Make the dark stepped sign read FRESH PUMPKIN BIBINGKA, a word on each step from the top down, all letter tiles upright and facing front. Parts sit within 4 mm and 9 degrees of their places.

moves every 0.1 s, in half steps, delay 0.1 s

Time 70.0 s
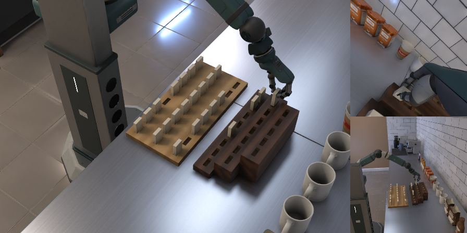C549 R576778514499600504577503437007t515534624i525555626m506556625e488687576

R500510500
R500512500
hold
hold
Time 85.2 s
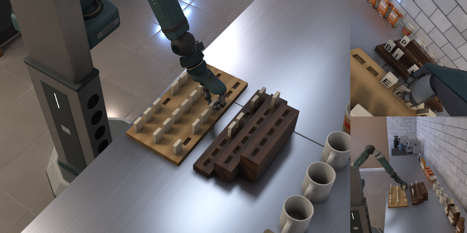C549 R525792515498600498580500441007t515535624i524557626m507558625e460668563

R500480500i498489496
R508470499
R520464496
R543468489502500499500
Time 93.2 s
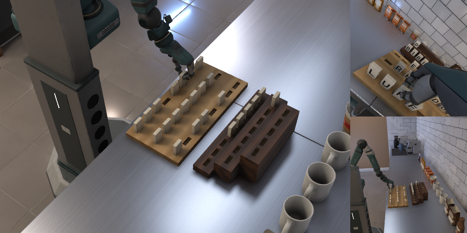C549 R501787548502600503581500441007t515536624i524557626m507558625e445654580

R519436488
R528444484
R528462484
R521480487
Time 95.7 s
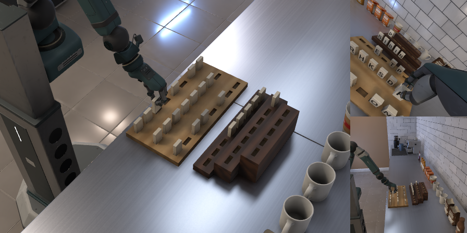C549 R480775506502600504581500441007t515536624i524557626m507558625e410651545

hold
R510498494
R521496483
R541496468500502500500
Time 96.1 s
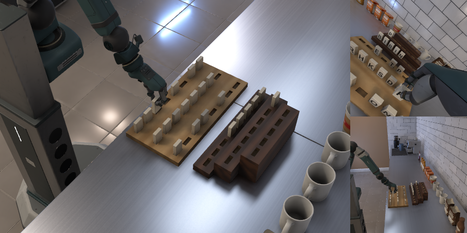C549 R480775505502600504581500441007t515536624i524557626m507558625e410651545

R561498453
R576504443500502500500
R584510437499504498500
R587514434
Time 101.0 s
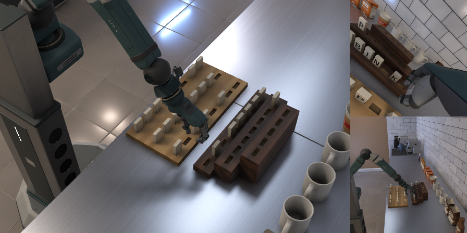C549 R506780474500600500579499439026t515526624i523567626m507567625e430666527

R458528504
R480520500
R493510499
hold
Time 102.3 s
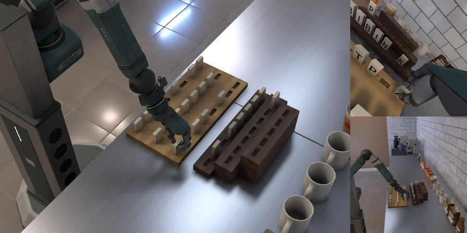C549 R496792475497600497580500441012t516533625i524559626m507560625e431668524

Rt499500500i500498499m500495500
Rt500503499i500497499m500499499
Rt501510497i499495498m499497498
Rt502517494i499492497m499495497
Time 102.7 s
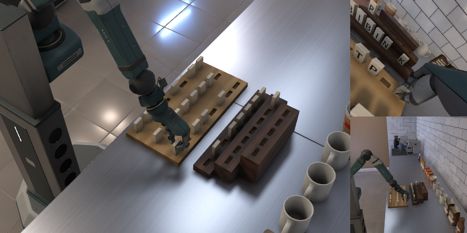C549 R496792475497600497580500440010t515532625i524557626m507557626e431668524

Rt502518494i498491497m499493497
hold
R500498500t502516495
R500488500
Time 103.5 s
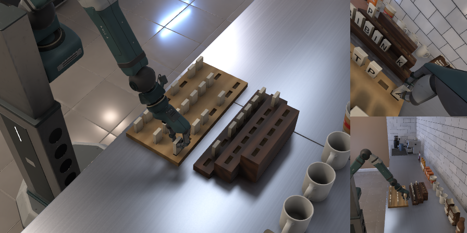C549 R497788474498600497580500441007t515535624i524557626m506557625e430667525

R577480457504502498500
R581494456503502497500
R573506461
R548512474
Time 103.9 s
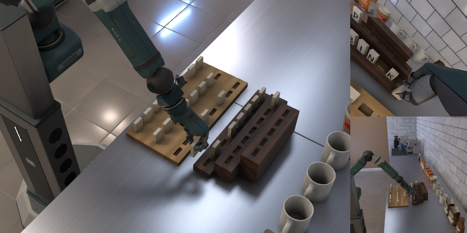C549 R513783466499600499580501440007t515535624i524557626m506557625e437674521

R524516486
R509514496
R503510501
R500504500
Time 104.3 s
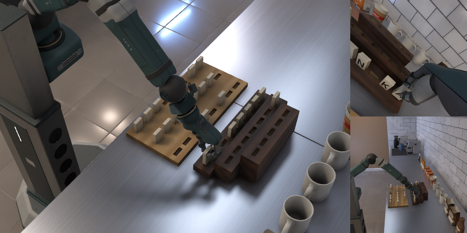C549 R518786463499600499580500440007t515535624i524557626m506557625e439678520

hold
hold
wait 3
Ri498490496
hold
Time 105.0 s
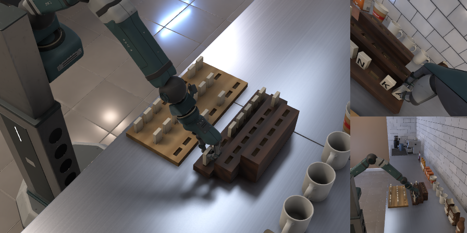C549 R518787463499600499580500440007t515535624i524557626m506557625e439678520

hold
R502502499502502499500
R501504497504504500500
R501508497
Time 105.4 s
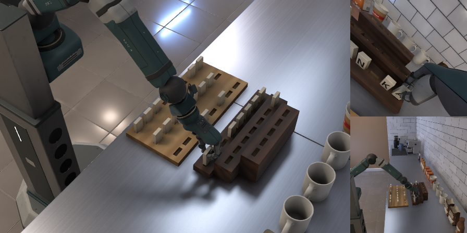C549 R518787463499600499580500440007t515535624i524556626m506557625e439678520

R500508500
R500510500
R500510500
R500508500
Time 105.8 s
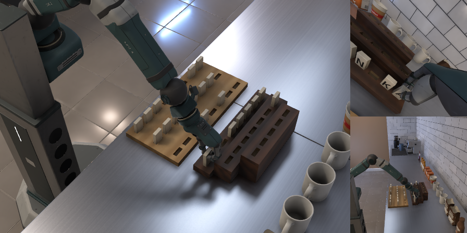C549 R518789463499600501579501438007t515535624i524556626m506557625e440680519

hold
hold
hold
hold
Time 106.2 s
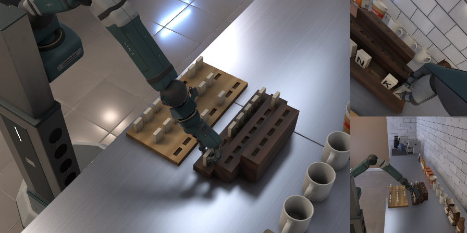C549 R518790463499600501579501438007t515535624i524556626m506557625e440680519

R500504500t501508498i499495499m500497499
R500506500t501500500i500499500m500499500
R500506500t500498500i500502500m500502500
Rt500496500i500504500m500504500
Rt500492500i500512500m500510500
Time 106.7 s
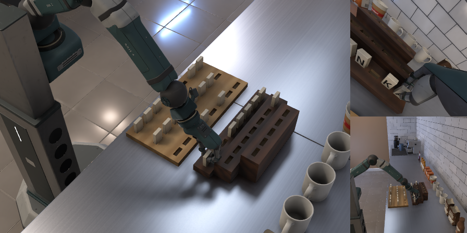C549 R518791463499600501579501438010t515533625i524557626m506558626e441681518

Ri500510500m500511500
Rt500496500i500506499m500510500
R502496499m500508500
R502486499m500507501
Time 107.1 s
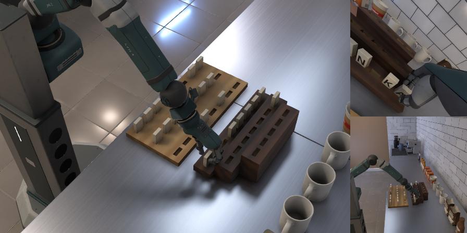C549 R518790463499600501579501438026t515526625i524567626m506566624e441681518

R499470503
R493454509t500501500m500499501
R481448523m500496500
R460456545500498500500
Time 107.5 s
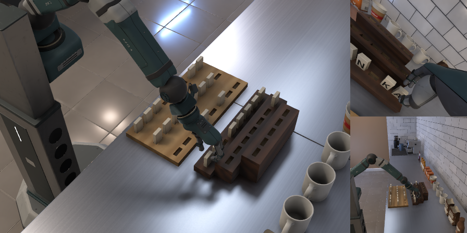C549 R518785463499600501579501438029t515526625i524567625m506572625e439677520

R442470563m500497500
R430488577502498499500
R426504583502498499500
R424514583502498499500
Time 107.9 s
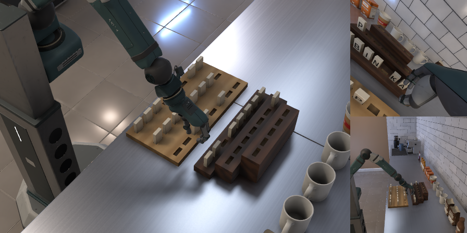C549 R507778475500600501580500439026t515526625i524567625m506568625e430665528

R429520579502498499500
R438524571
R451526555
R471524534503500501500
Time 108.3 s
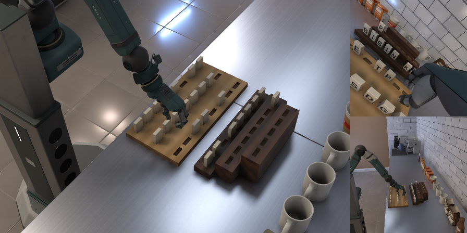C549 R490783493501600501580500441026t515526625i524567625m506567625e423658536

R487518516
R496510506
hold
hold
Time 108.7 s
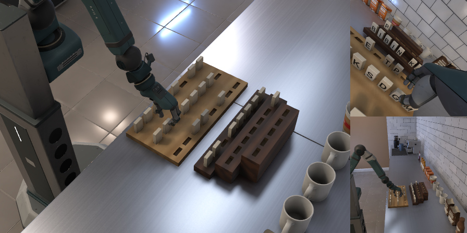C549 R487786496501600502580501441026t515526625i524567625m506567625e423658535

hold
hold
R501514502t500506500i500496500m500495500
R499528503
R499532503t500506500i500495500m500495500
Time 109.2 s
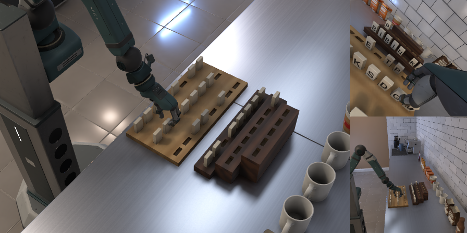C549 R487788496501600502580501441021t515529625i524566625m506565625e424659535

R501524502t500506500i500495500m500495500
R500514500t500505500i500495500m500495500
Rt500506500i500495500m500495500
Rt500501500i499495500m500499500
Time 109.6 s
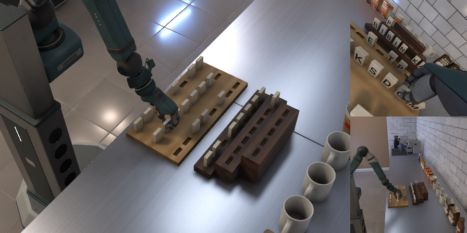C549 R487792497501600502580501441010t515535625i524560626m506559626e427662533

Rt500507497i499498499m500497498
Rt501513495i499496498m500495497
Rt502518493i499494497m500493496
hold
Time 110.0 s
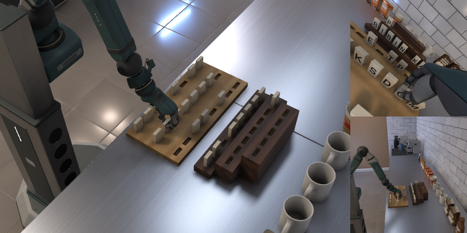C549 R487792496501600502580501441008t515536624i524559625m506559625e427662533

Rm499492497
R501498502t502515495
R501490502
R500478500
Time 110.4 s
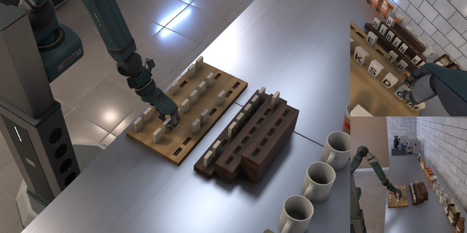C549 R488791497501600502581501441007t515537624i524559625m506559625e427661533

R507458497
R517442493499500498500
R540436486501500497500
R562442478
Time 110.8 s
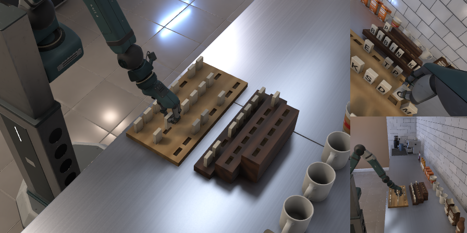C549 R490782496502600502581500441007t515537624i524559625m506558625e423658536

R581458471504500498500
R590474467504502498500
R594488465503502497500
R596500465503500497500
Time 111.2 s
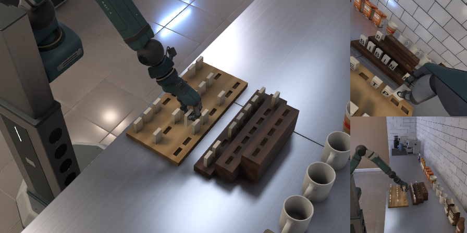C549 R510774489503600505580501440007t515537624i524559625m506558625e428662534

R594514465501500497500
R590526467501500497500
R574538474501502497500
R551546483501502497500
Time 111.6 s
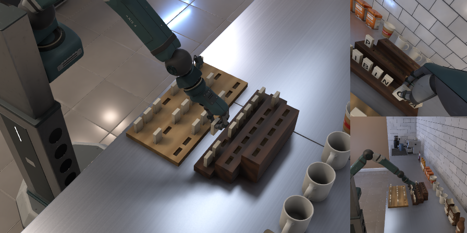C549 R527778482504600507580501440007t515537624i524559625m506558625e438670530

R528542490
R509530496
R502518499
R498512501499500498500
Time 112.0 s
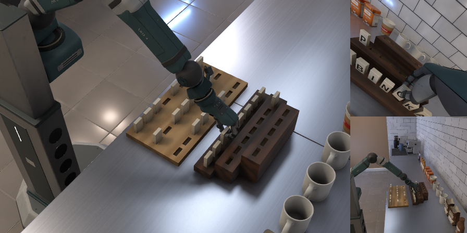C549 R532785481505600507580501440007t515537624i524559625m506558625e444679527

hold
R500502500
hold
hold
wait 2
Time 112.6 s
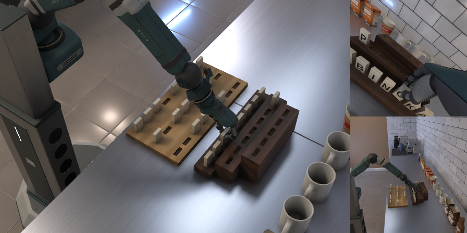C549 R532787481505600507580500440007t515537624i524559625m506558625e445679526

hold
R499502503496494500500
R497504503489488500500t501515495i498492497m500492496
R499508503491490499500
R500510500
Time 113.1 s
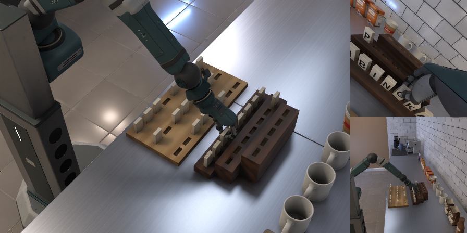C549 R532787481505600502583497444007t515537624i524559625m506558625e445679527

R500512500
R500510500
R500506500
hold
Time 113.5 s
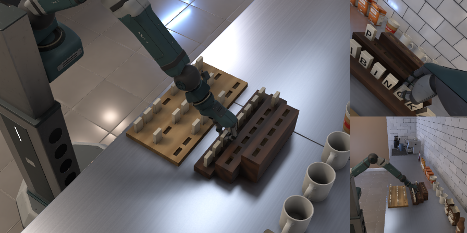C549 R532789481505600502583497444007t515536624i524559625m506558625e446680526

hold
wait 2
R500504500t500508498i499497499m500496499
R500508500t501500500i500499500m500499500
Rt500498500i500502500m500502500
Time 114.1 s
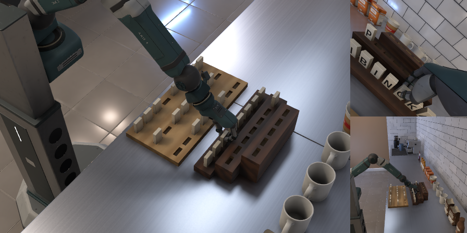C549 R532790481505600502583497444008t515536625i523559625m506558625e446681526

Rt500496500i500504500m500504500
Rt500491500i500509500m500509500
hold
Rt500495500i500504501
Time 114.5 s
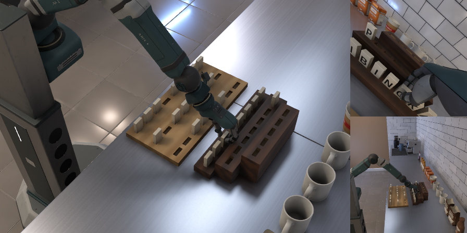C549 R532791481505600502583497444020t515529625i524565625m506564625e446681526

R500494500
R500484500i500499500
R496468502
R488450503
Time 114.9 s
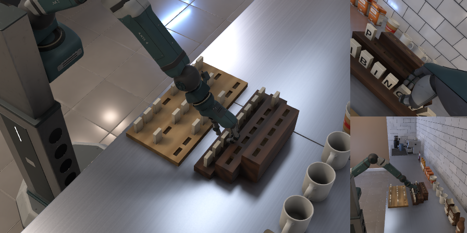C549 R532788481505600502583497444026t515526625i524567626m506568625e445679527

R469442509
R440448516499502503500
R413464521
R400480524498502505500
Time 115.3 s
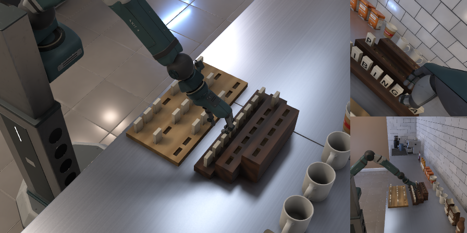C549 R525779483505600502583497444026t515526625i524567625m506568625e438671530

R394492527
R390502528498502505500
R390508526498500505500
R389514524496500506500
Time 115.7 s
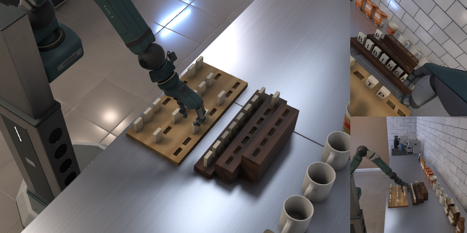C549 R503776488503600500582498443026t515526625i524567625m506568625e426660535

R390518526496502506500
R391522526496502506500
R398524525497502508500
R411526520496502506500
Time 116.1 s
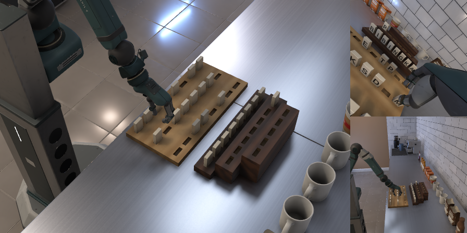C549 R480780494500600497582498442026t515526625i524567625m506568625e416654538

R433526515498500505500
R456522509498500505500
R477516503
hold
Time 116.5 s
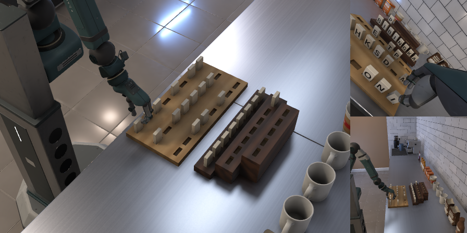C549 R465785497496600494582500442026t515526625i524567625m506568625e412653538

hold
hold
hold
hold
R502514504502502499500t500506500i500495500m500495500
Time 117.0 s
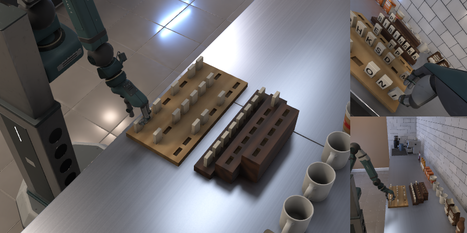C549 R464786497496600494581500442026t515526625i524567625m506568625e413653538

R502528506
R502532504501502497500t500506500i500495500m500495500
R501524502t500506500i500495500m500495500
R498514501t500505500i500495500m500495500
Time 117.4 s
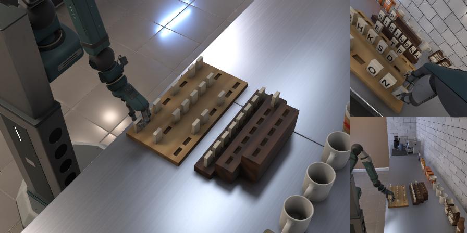C549 R465791498497600495581500441015t515532625i524562626m506563626e416655535

Rt500506500i500494500m500494500
Rt500501500i500499500m500494500
Rt500507498i499497499m500498499
Rt501514495i499495498m500496497
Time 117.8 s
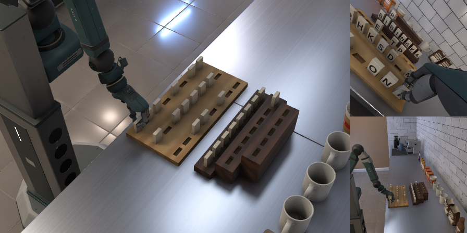C549 R464792498497600495581500441009t515534625i524558626m506558626e418656534

Rt502519493i499492497m499494496
Rt502517494
Ri498490497m499491496
R500498500
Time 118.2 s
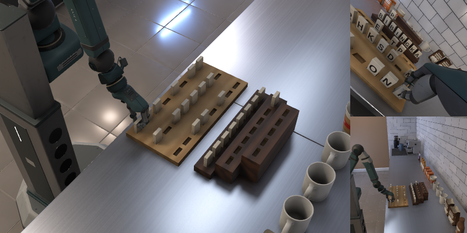C549 R464792498497600495581500441007t515537625i524558626m506559626e418656534

R500490500
R500478500
R504458498
R508442494
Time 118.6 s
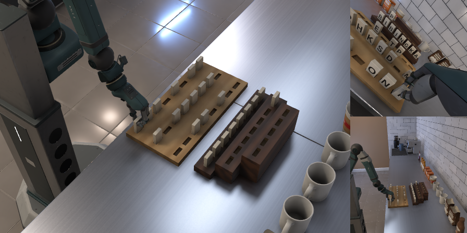C549 R465787498497600495581500441007t515536625i524558626m506558625e414654537

R518438486
R526444479
R524462479
R517478484
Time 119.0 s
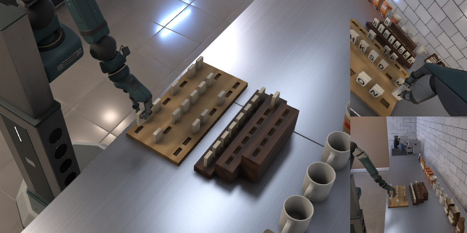C549 R469777495497600495581500441007t515536625i524558626m506558625e408651542

R510490492
hold
hold
hold
B504500500
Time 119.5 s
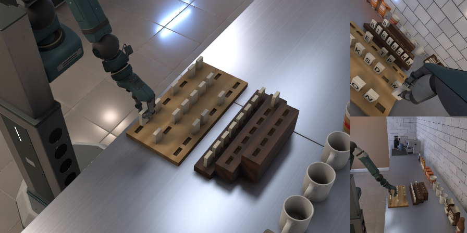C549 R470775493497600495581500441007t515536625i524558626m506558625e408650543

B515500500
B527500500
B530500500
B520500500
